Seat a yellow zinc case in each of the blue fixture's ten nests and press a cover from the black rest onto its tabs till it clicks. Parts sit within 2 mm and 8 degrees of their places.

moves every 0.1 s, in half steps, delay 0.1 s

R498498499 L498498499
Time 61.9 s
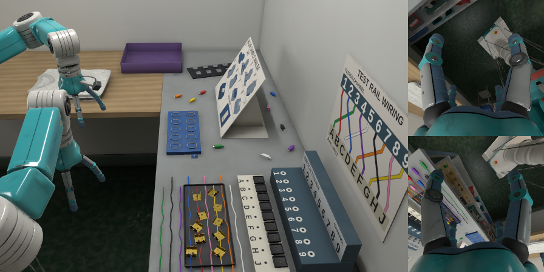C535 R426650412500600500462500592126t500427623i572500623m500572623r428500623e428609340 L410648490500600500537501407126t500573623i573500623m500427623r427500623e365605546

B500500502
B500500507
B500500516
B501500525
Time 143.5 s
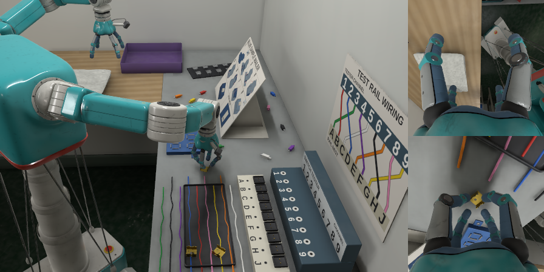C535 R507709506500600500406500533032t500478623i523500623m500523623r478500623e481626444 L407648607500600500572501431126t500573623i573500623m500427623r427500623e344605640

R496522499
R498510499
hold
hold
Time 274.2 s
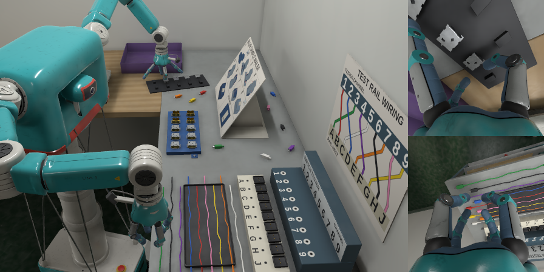C535 R475675396500600500583500556033t500477623i522500623m500523623r477500623e402623395 L454709672500600500534500406036t500525611i596500609m500476611r404500608e407600673

hold
hold
hold
hold
L504500501499498502500
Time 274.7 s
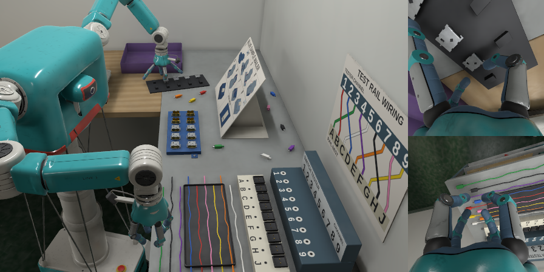C535 R475675396500600500583500556033t500477623i522500623m500523623r477500623e402623395 L454709672500600500534500406036t500525611i596500609m500476611r404500608e407600673

L510502500499496502500
L510502500
L507502500
hold
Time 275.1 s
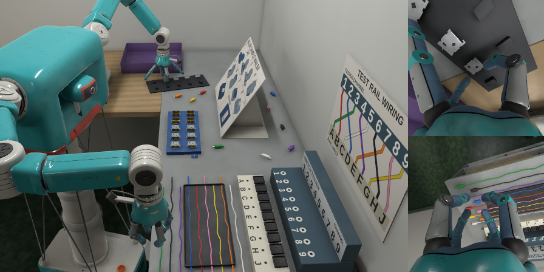C535 R475675396500600500583500556033t500477623i522500623m500523623r477500623e402623395 L456710672500600500536500407036t500525611i596500609m500476611r404500608e409602673

hold
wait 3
L500504500
L500510500
L499512502
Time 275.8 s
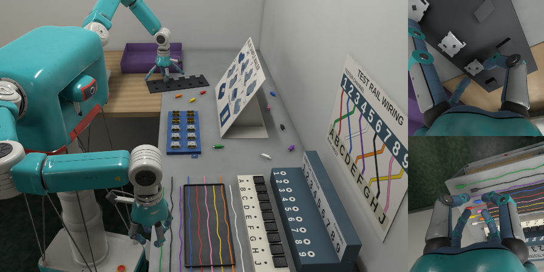C535 R475675396500600500583500556033t500477623i522500623m500523623r477500623e402623395 L456711672500600500536500407036t500525611i596500609m500476611r404500608e409603673

L499508502
hold
hold
hold
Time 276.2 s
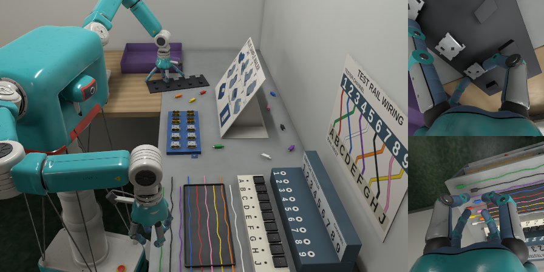C535 R475675396500600500583500556033t500477623i522500623m500523623r477500623e402623395 L456713672500600500536500407036t500525611i596500609m500476611r404500608e410603674

Lt500494500m500505500
hold
Lt500495500m500505500
Lt500497500m500505500
Lt500499500m500502500
Lt500500499i499500501m500503498r501500501
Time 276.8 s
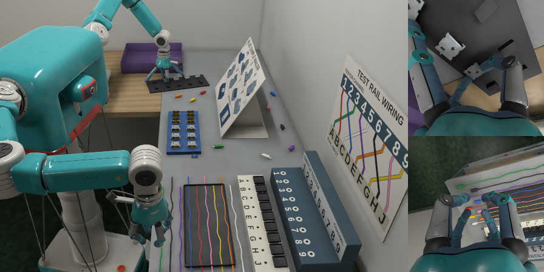C535 R475675396500600500583500556033t500477623i522500623m500523623r477500623e402623395 L456713672500600500536500407025t500519612i596500609m500481612r404500608e410603674

Lt500498497i495500504m500505496r505500504
Lt500498498m500505497
L500492500t500496498i495500504m500505498r505500504
L498478499i495500504r505500504
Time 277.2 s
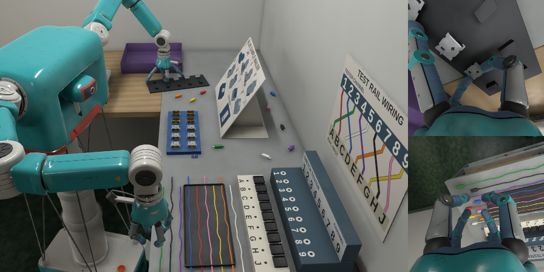C535 R475675396500600500583500556033t500477623i522500623m500523623r477500623e402623395 L456713672500600500536500407024t500519611i592500612m500482610r408500612e410603674

L501464488500492500500i495500504r505500504
L505456465500476500500i494500504r506500504e479486498
L512462433500464500500i495500503r506500504
L517478403500460500500r506500503
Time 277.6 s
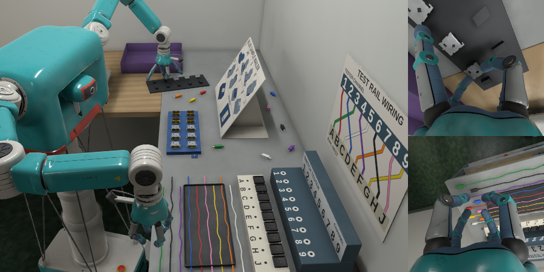C535 R475675396500600500583500556033t500477623i522500623m500523623r477500623e402623395 L457705667500600500547500412024t500519611i586500617m500481611r414500616e407600673

L519494383500456500500i496500502r505500503
L522498375500454500500
L523498373499452502500i496500502r503500502
L524496371497450501500
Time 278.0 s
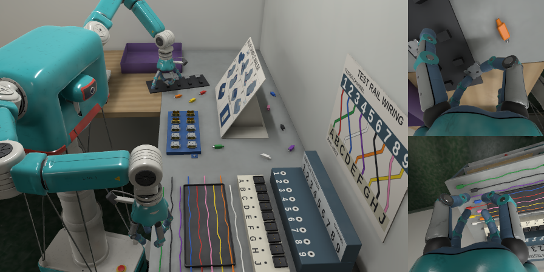C535 R475675396500600500583500556033t500477623i522500623m500523623r477500623e402623395 L463704641500600500573500432024t500519611i582500619m500481611r419500619e417608674

L524498371498450499500
L523498373500450500500
L523498373500450500500e601566457
L521498372500450500500
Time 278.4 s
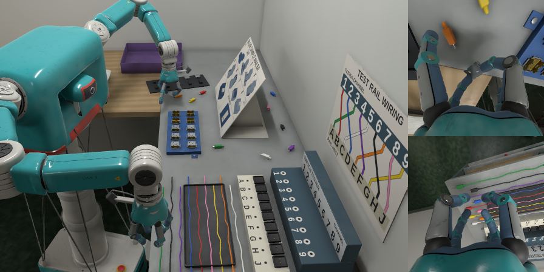C535 R475675396500600500583500556033t500477623i522500623m500523623r477500623e402623395 L468704616500600500591500459024t500519611i580500620m500481611r421500621e432620671

L522498375500452500500
L522498382500456500500
L516498397498462499500
L513502417498468499500
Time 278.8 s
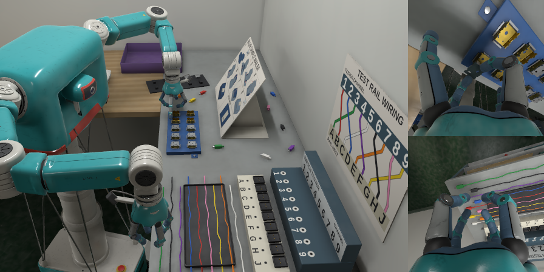C535 R475675396500600500583500556033t500477623i522500623m500523623r477500623e402623395 L474704585500600500600500497024t500519611i579500620m500481611r421500621e457636652

L508506445500478500500
L504510473500490500500
L501510491
L498504499
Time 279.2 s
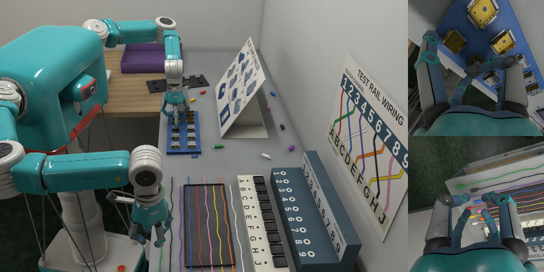C535 R475675396500600500583500556033t500477623i522500623m500523623r477500623e402623395 L476706575500600500599500510024t500519611i579500620m500481611r421500621e462640645

hold
hold
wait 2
L498500499500502500500
L499504497500506500500
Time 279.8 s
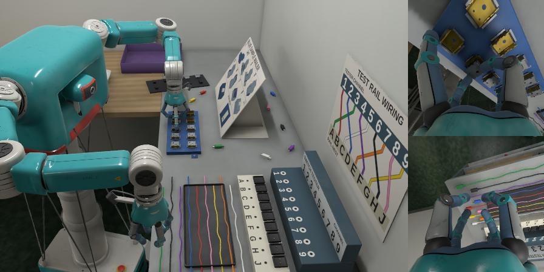C535 R475675396500600500583500556033t500477623i522500623m500523623r477500623e402623395 L476707575500600500599500510024t500519611i579500620m500481611r421500621e462640645

L500506500
L499506502
L497506501
L498506499
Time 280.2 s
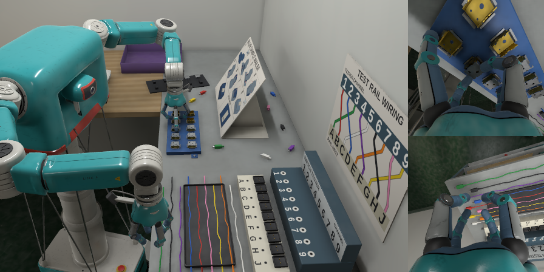C535 R475675396500600500583500556033t500477623i522500623m500523623r477500623e402623395 L476708575500600500600500508024t500519611i579500620m500481611r421500621e462641645

L497504501
L497502501
L497502501
hold
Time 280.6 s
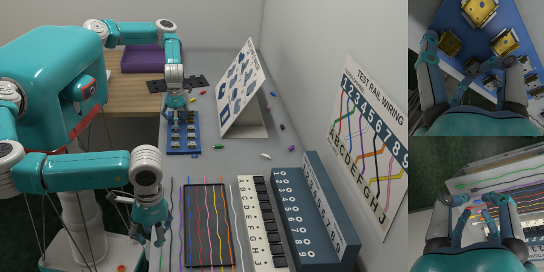C535 R475675396500600500583500556033t500477623i522500623m500523623r477500623e402623395 L476709575500600500600500508024t500519611i579500620m500481610r421500621e462642644

hold
L496498502
hold
hold
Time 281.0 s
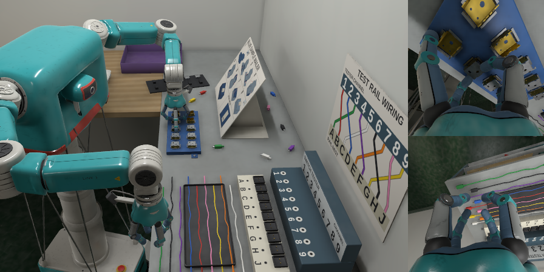C535 R475675396500600500583500556033t500477623i522500623m500523623r477500623e402623395 L476709575500600500600500508024t500519611i579500620m500481611r421500621e461642645

L496498499
hold
L497500501
hold
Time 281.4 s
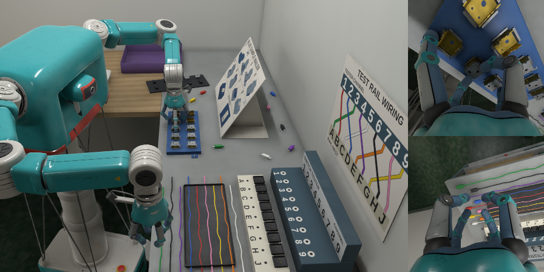C535 R475675396500600500583500556033t500477623i522500623m500523623r477500623e402623395 L476709575500600500600500508024t500519611i579500620m500482611r421500621e461642645

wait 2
Lt500498499m500503499
Lt500500501m500501500
Lt500502500m500498500
Lt500503500m500497500
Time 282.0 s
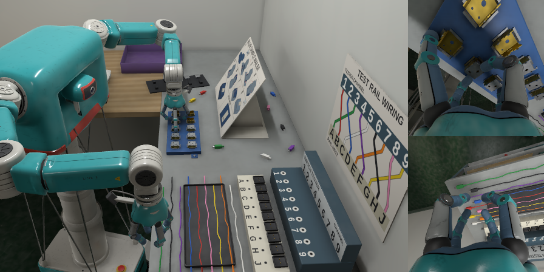C535 R475675396500600500583500556033t500477623i522500623m500523623r477500623e402623395 L476710575500600500600500508024t500519611i579500620m500482611r421500621e461642645

Lt500504500m500495500
Lt500506500i504500498m500493500r495500497
L500496500i509500495r489500493
Li512500492r489500493
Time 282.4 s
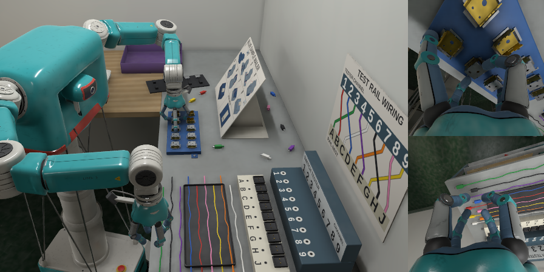C535 R475675396500600500583500556033t500477623i522500623m500523623r477500623e402623395 L476710575500600500600500508036t500525611i582500619m500476611r419500619e461642645

Li511500492r489500492
Li508500494r492500494
L497494501i505500496r496500497
L496490499i503500498r495500496
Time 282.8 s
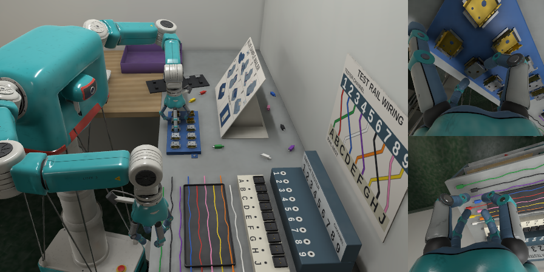C535 R475675396500600500583500556033t500477623i522500623m500523623r477500623e402623395 L476710575500600500600500508040t500527611i594500610m500474611r407500612e461642645

L486490500500502500500r496500496
L472492503r498500498
L469498503500502500500e499496502
L476506503500504500500i501500499r498500498
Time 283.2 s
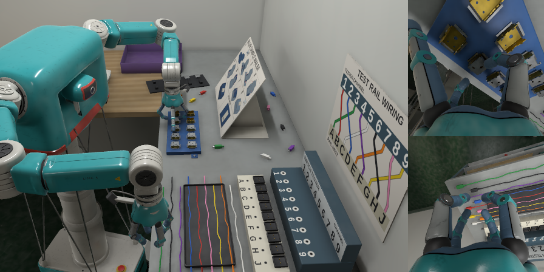C535 R475675396500600500583500556033t500477623i522500623m500523623r477500623e402623395 L472708575500600500600500507040t500527611i595500610m500474611r405500610e461641646

L487514501
L494522501
L494524501501500503500
L492520502t500501504i502500498
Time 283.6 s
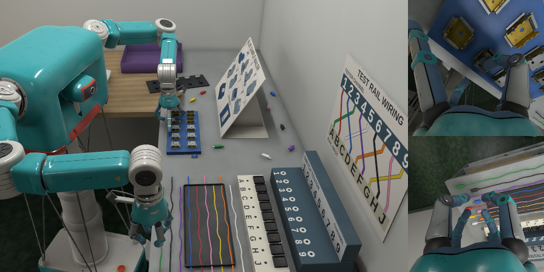C535 R475675396500600500583500556033t500477623i522500623m500523623r477500623e402623395 L470710575502600499600498505039t500526607i595500610m500474611r406500610e461642646

hold
Lt500502506
Lt500503507
L492512502t500503505i501500499m500501500r498500498
L492504502t500501503i499500500m500504498r500500499
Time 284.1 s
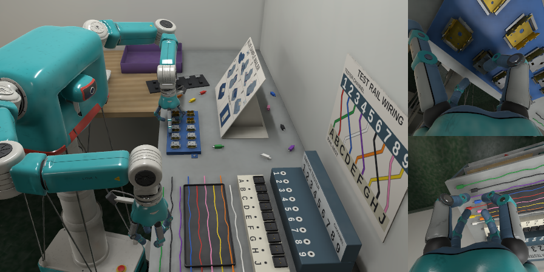C535 R475675396500600500583500556033t500477623i522500623m500523623r477500623e402623395 L470710575502600500600498505038t500525607i595500610m500474611r405500610e461642646

L492496502t500499502i497500503m500505498r503500502
L493490503i496500503m500505498r504500503
L497484505t500498501i496500503m500504499r503500503
L498478511t500498500m500503500r501500501
